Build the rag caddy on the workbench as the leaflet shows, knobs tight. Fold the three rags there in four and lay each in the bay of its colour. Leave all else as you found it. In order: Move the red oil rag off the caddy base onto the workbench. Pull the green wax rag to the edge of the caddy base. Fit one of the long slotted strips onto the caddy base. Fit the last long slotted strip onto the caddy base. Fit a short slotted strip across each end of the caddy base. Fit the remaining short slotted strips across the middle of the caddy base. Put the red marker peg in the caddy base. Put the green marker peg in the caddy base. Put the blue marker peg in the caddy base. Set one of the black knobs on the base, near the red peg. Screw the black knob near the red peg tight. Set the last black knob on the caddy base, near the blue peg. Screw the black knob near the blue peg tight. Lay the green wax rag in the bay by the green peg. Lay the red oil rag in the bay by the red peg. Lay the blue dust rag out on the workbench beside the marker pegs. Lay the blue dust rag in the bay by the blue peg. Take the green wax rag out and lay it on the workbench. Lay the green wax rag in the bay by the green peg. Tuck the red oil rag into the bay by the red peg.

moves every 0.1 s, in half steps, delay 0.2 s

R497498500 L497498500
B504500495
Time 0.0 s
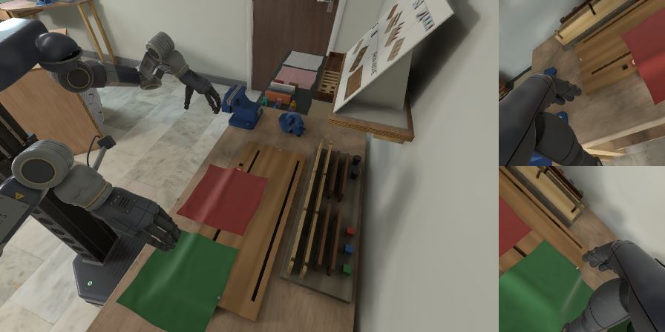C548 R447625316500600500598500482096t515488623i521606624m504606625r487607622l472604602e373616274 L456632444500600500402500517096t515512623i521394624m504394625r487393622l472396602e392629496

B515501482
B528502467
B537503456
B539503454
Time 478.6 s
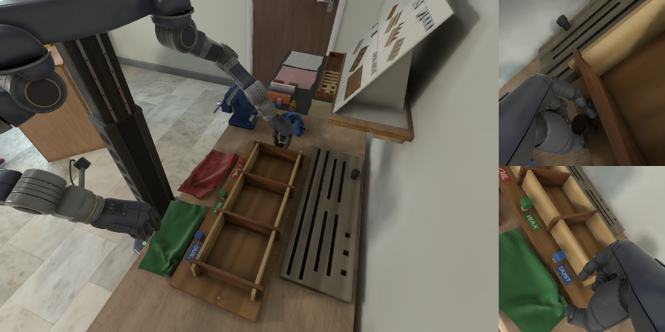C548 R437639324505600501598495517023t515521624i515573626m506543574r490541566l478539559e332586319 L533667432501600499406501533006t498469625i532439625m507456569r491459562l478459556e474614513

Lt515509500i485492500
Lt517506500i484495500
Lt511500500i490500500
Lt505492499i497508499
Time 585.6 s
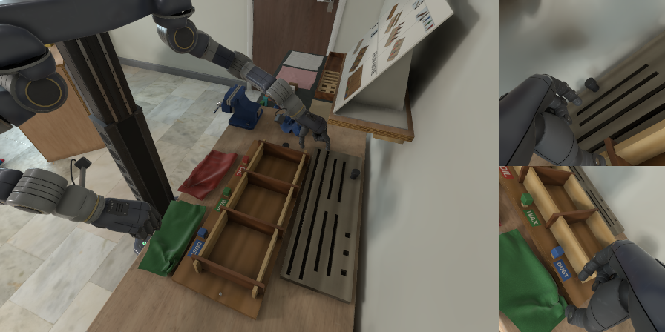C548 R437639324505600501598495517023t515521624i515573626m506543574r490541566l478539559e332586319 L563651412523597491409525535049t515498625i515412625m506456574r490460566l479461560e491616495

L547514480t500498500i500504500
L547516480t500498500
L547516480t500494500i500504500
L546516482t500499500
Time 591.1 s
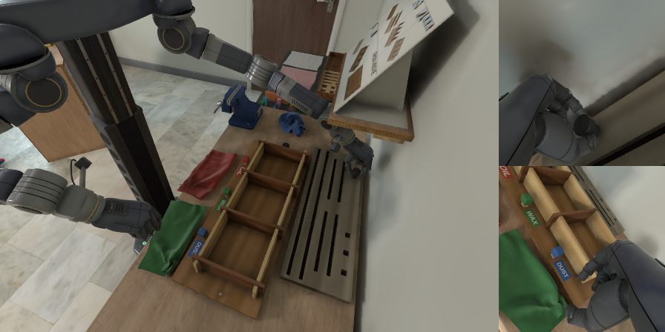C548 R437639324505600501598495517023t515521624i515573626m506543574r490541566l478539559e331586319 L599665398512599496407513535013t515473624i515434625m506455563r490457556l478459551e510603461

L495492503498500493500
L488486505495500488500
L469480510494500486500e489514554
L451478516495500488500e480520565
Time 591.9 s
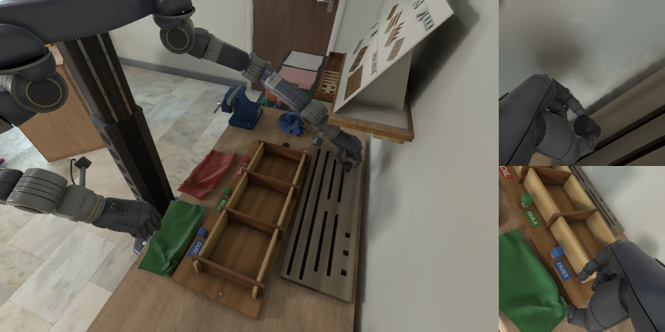C548 R437639324505600501598495517023t515521624i515573626m506543574r490541566l478539559e331586319 L587659401524597491410526534013t515473624i515434625m506455563r490457556l478459551e504609479

L441474506500504500500
L441472503
L441472503501504501500
L439474499501506501500e490498520
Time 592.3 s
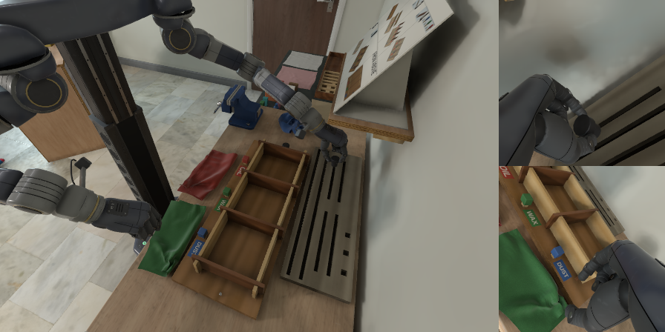C548 R437639324505600501598495517023t515521624i515573626m506543574r490541566l478539559e332586319 L574653402525596490410527535013t515473624i515434625m506455563r490457556l478459551e499612487

L440480492502506504500
L442484484503506505500
L442490472503506505500
L446494465503506505500
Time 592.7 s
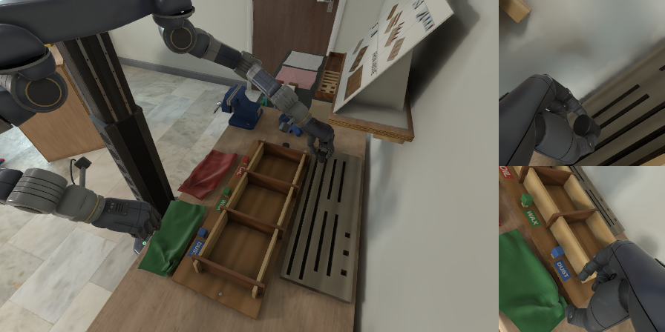C548 R437639324505600501598495517023t515521624i515573626m506543574r490541566l478539559e332586319 L561648400523597490411525539013t515473624i515434625m506455563r490457556l478459551e497612490

L447496463503506508500e514496478
L447496463503506508500e517492478
L447496466503506505500
L446494465503508505500
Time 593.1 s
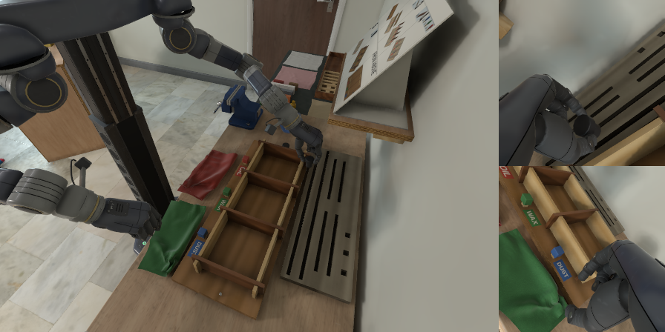C548 R437639324505600501598495517023t515521624i515573626m506543574r490541566l478539559e332586319 L549647392518598492412519544013t515473624i515434625m506455563r490457556l478459551e500612485

L447494463503508508500
L450496466503506508500e515496468
L459498474503504505500e513496474
L472498483e507498480
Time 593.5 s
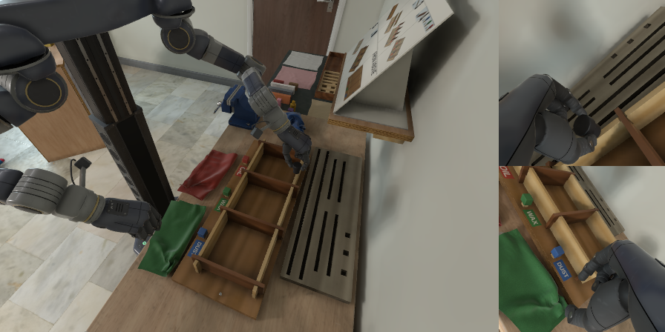C548 R437639324505600501598495517023t515521624i515573626m506543574r490541566l478539559e332586319 L538647384512599493414514549013t515473624i515434625m506455563r490457556l478459551e502613479

L485496492
hold
L499498501500502500500
hold
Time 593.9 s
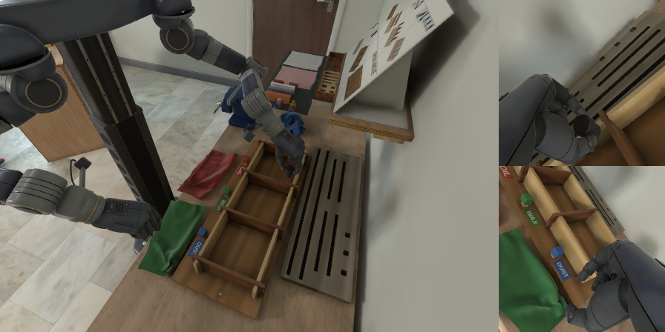C548 R437639324505600501598495517023t515521624i515573626m506543574r490541566l478539559e332586319 L534646382511599494414513550013t515473624i515434625m506455563r490457556l478459551e503612477

L500500503
B500499500
B503491500
B507478500
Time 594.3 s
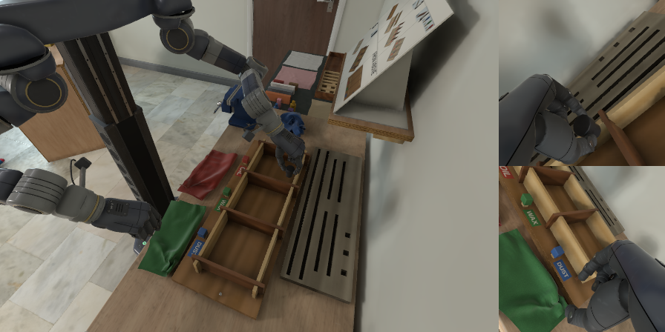C548 R437639324505600501598495517023t515521624i515573626m506543574r490541566l478539559e332586319 L534646382511599494414513550013t515473624i515434625m506455563r490457556l478459551e503612477

B511464500
B514454500
B515451500
B513454500
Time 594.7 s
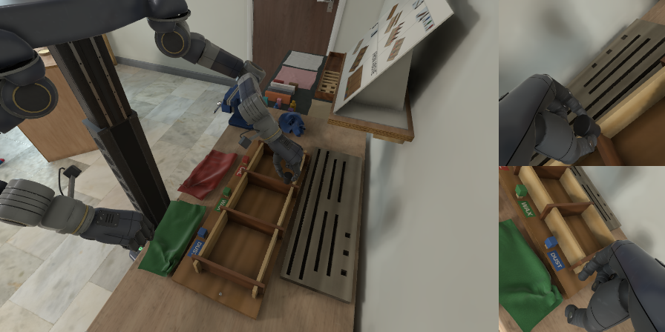C548 R434639314505600500598495518023t515521624i515573626m506543574r490541566l478539559e329586310 L530647372511599493414513550013t515473624i515434625m506455563r490457556l478459551e500612468

B510464500
B507479500
hold
hold
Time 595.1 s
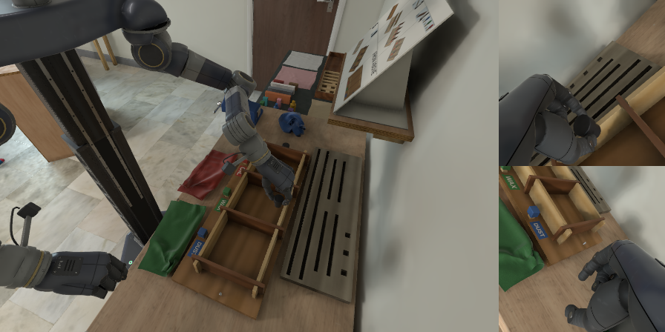C548 R425640293506600502598494517023t515521624i515573626m506543574r490541566l478539559e320586289 L522646351511599495415513550013t515473624i515434625m506455563r490457556l478459551e492612448

hold
hold
L494498492500500500500
hold
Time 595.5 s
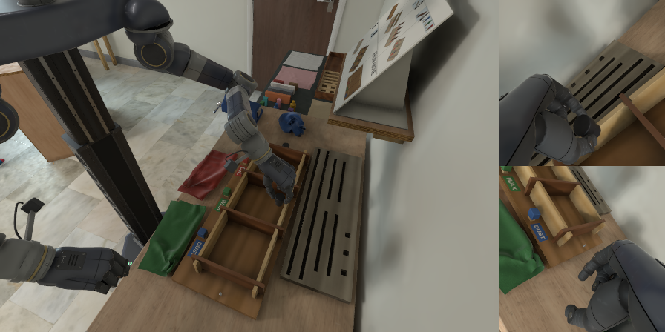C548 R427639296505600500598495518023t515521624i515573626m506543574r490541566l478539559e321586290 L524647354511599494414513550013t515473624i515434625m506455563r490457556l478459551e492612448

hold
hold
hold
L491500492
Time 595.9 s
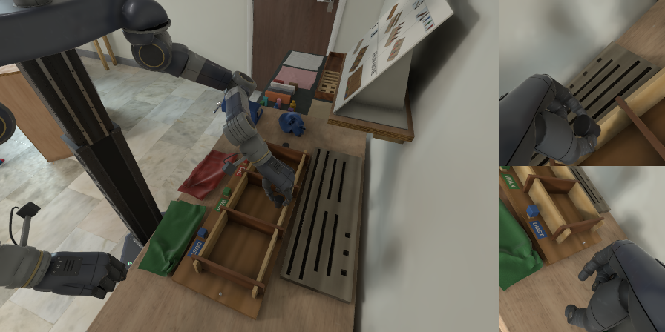C548 R426639294505600501598495517023t515521624i515573626m506543574r490541566l478539559e321586290 L523647352511599494414512550013t515473624i515434625m506455563r490457556l478459551e492612447

L480500474
L469498459
L464498450
L463500448e511496443
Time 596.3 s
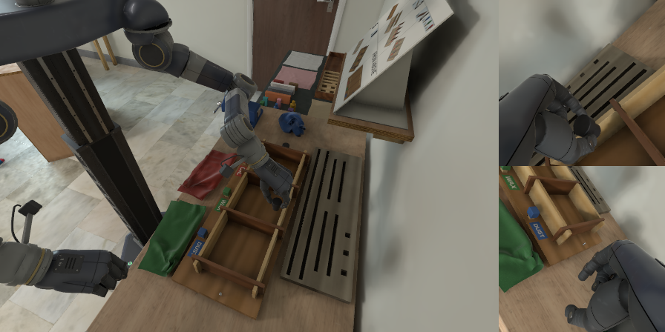C548 R426639295505600501598495517023t515521624i515573626m506543574r490541566l478539559e321586290 L519647347511599494414512550013t515473624i515434625m506455563r490457556l478459551e493613442

L462500450e509494444
L462498450e504496442
L462498450e502496440
L462498450e499494441
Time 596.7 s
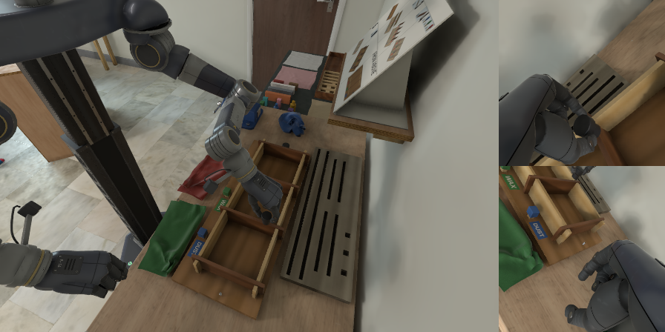C548 R426639295505600501598495517023t515521624i515573626m506543574r490541566l478539559e321586290 L511647335511599494414512550013t515473624i515434625m506455563r490457556l478459551e494612430

L462500450e497494441
L463500448e492494440
L463500448e492492440
L462498450
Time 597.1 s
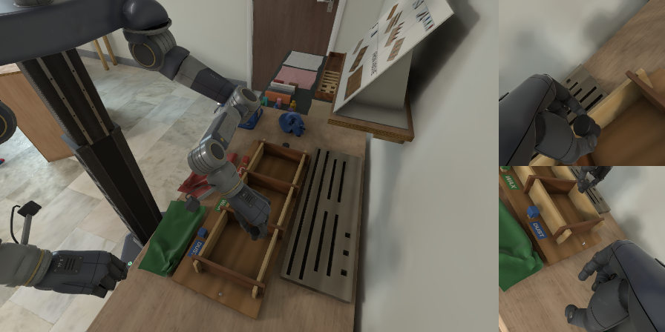C548 R426639294505600501598495517023t515521624i515573626m506543574r490541566l478539559e321586290 L503647324511599494414512550013t515473624i515434625m506455563r490457556l478459551e494611416

L462498450
L462500450
L462500450
L462498450e480486445
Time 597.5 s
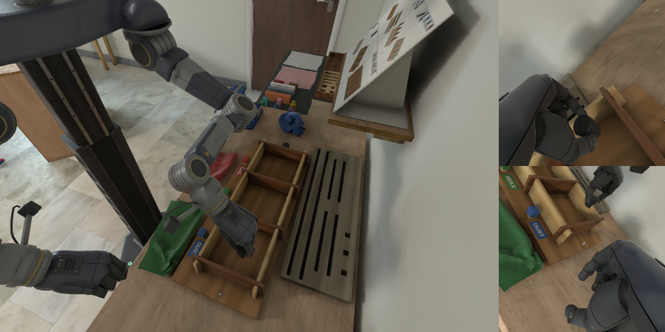C548 R426639294505600501598495517023t515521624i515573626m506543574r490541566l478539559e321586290 L495647312511599494414512550013t515473624i515434625m506455563r490457556l478459551e490610403

L463502451e478484446
L463514454e473492452
L467528462e471500461
L476542476
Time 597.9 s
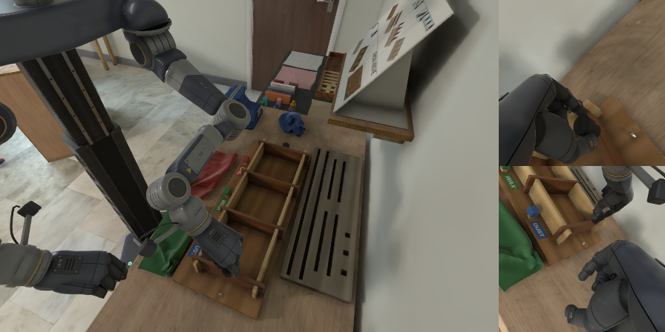C548 R426639294505600501598495517023t515521624i515573626m506543574r490541566l478539559e321586290 L487649300511599494414512550013t515473624i515434625m506455563r490457556l478459551e485607391

L487554491
L496546499
L499532504
L499516504
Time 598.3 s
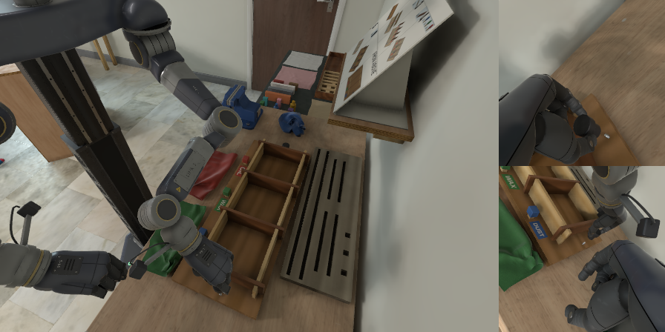C548 R426639294505600501598495517023t515521624i515573626m506543574r490541566l478539559e321586290 L483659296511599494414512550013t515473624i515434625m506455563r490457556l478459551e480610388

hold
L500498503
hold
hold
hold
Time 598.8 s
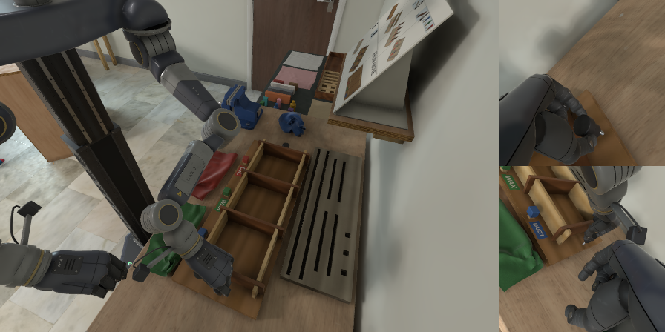C548 R426639294505600501598495517023t515521624i515573626m506543574r490541566l478539559e321586290 L483661297511599494414512550013t515473624i515434625m506455563r490457556l478459551e480611389

hold
L500498503
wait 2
L500500503
L500502503
L499504501501500499500
L499504501
L500504500501500499500
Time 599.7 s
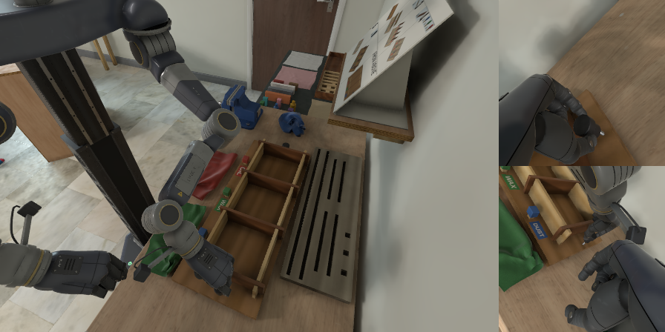C548 R426639294505600501598495517023t515521624i515573626m506543574r490541566l478539559e321586290 L483662297511599494414512550013t515473624i515434625m506455563r490457556l478459551e480611389

L501504501
L500502503
hold
hold
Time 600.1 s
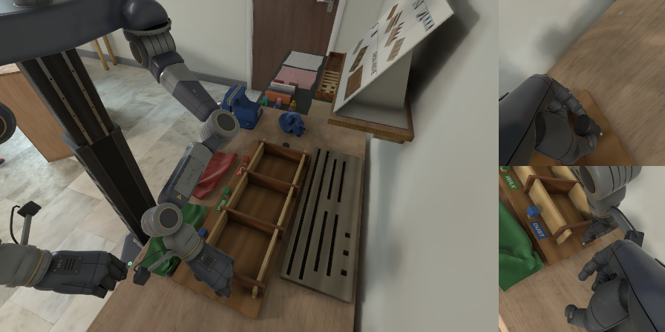C548 R426639294505600501598495517023t515521624i515573626m506543574r490541566l478539559e321586290 L484663296512599495415513550013t515473624i515434625m506455563r490457556l478459551e479611388

Lt503486496
hold
hold
L499500501
